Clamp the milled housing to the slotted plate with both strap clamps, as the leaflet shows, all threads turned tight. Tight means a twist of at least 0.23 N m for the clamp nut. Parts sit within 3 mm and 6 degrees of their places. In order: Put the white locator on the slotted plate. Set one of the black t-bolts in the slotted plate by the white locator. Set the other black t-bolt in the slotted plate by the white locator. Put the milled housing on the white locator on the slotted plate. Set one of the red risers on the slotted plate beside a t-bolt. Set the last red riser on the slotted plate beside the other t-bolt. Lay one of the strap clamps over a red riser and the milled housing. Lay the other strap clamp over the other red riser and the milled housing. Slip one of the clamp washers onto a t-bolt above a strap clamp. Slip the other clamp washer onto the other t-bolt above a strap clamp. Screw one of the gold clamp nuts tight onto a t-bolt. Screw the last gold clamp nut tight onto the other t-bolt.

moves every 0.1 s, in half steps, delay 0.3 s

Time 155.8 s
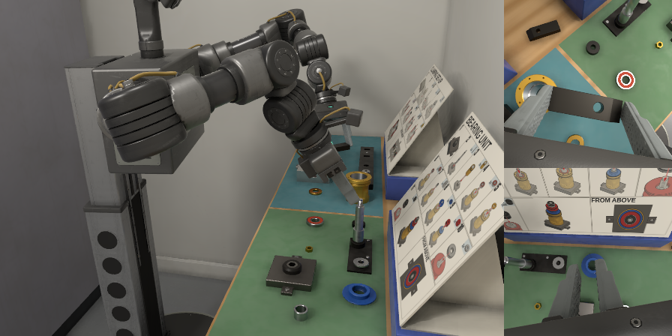C523 R545596436554584501502500400018e460543398 L557610546518587455407500463080e532533636

L512498610500476500500
L506498611502472499500e456500578
L499498609502468499500e450496575
L494494608500466500500
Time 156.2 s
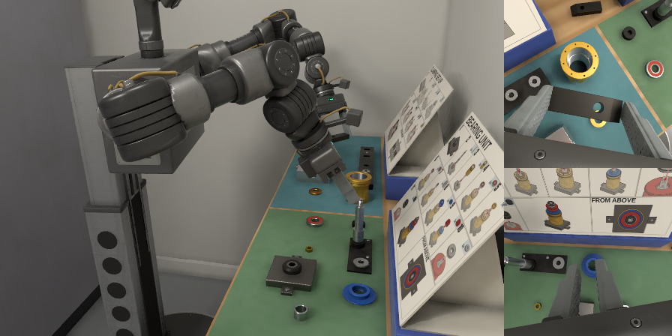C523 R545596436554584501502500400018e460543398 L561610568526587459415500447080e525534654

L489494606501464502500
L484492603501464502500
L483492602500462500500
L481492600500462500500e443506554
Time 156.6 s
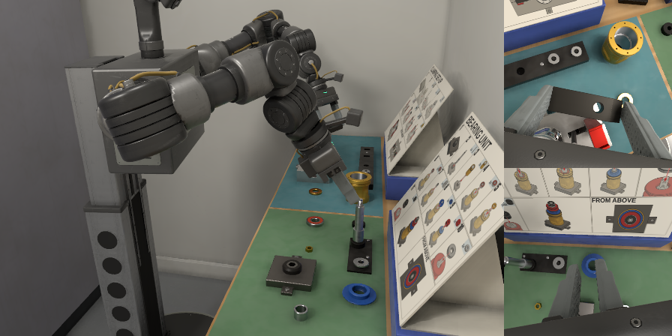C523 R545596436554584501502500400018e460544398 L561609592534587466429500429080e515535671

L480492599500462500500e442506551
L479494595502464499500e446510545
L480498586503466501500e453516540
L487512560501476502500e471518525
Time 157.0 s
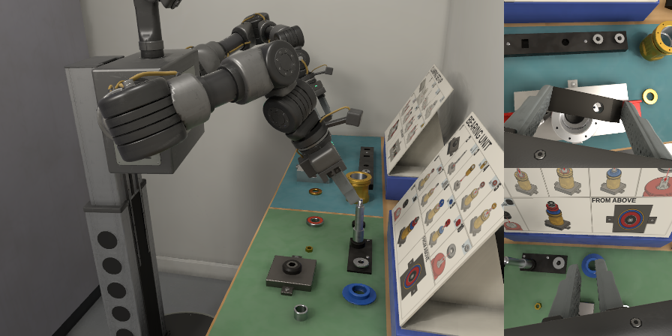C523 R545596436554584501502500400018e460543398 L558608614542587476451499413080e503537685

L494524532500486500500e486516514
L498524513
L499510504
L498502501
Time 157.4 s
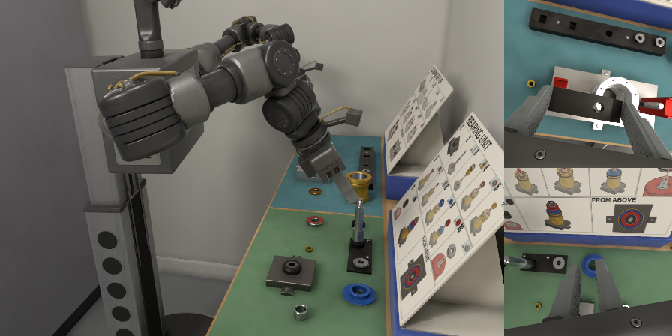C523 R544596436555584501502500400018e460544398 L554608631546588486472499404080e493540693

hold
hold
hold
L512500498
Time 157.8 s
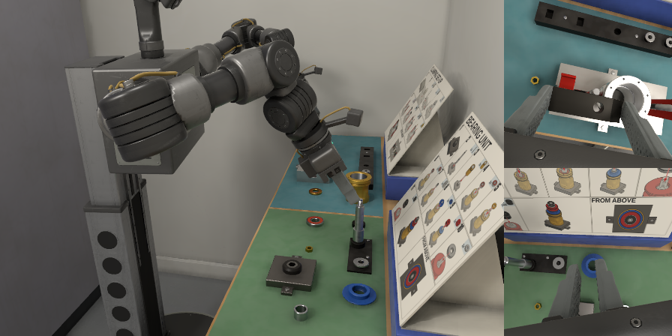C523 R545596436554584501502500400018e460544398 L553612633547588487475500403080e492542694

L522500496501502502500
L524502496
L520504497502502499500
L510502499
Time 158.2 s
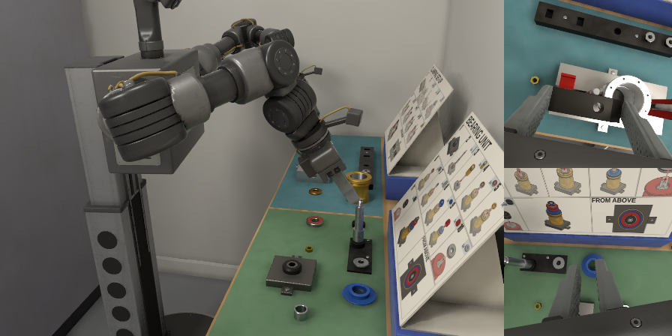C523 R545596436555584501502500400018e460544398 L554612633547588487475499403080e492542693

hold
hold
hold
L500500500
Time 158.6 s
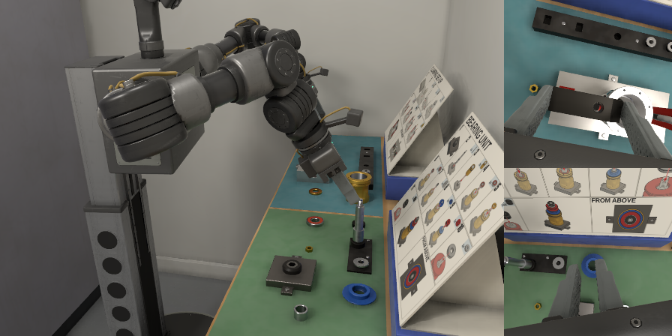C523 R545596436554584501502500400018e460544398 L558613632546588488474500404080e495542692

L497502499
L497504499
L498504501
L498504501
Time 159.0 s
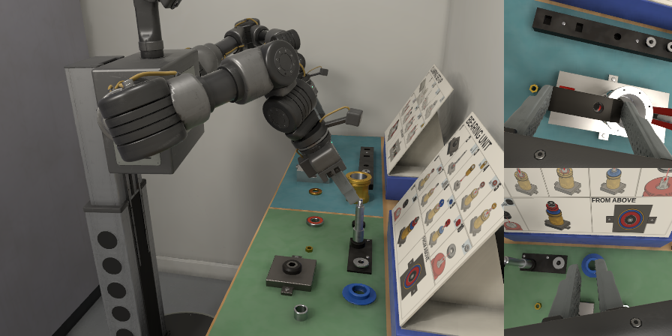C523 R545596436554584501502500400018e460544398 L558613632546588488473500404080e495542692

L498504501
L500504500
L500504500
L499504498
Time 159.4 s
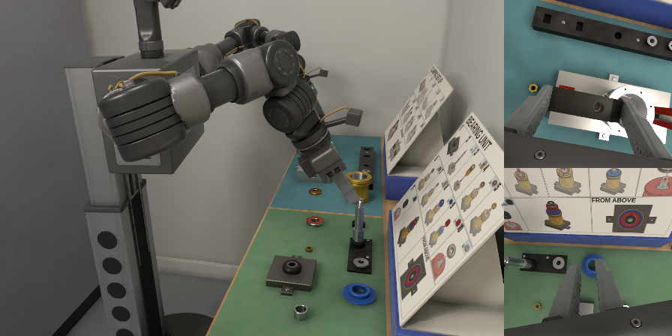C523 R545596436554584501502500400018e460544398 L558614632546588488474500404080e495542692

L499506498
L500508500
L498508501
L498508501
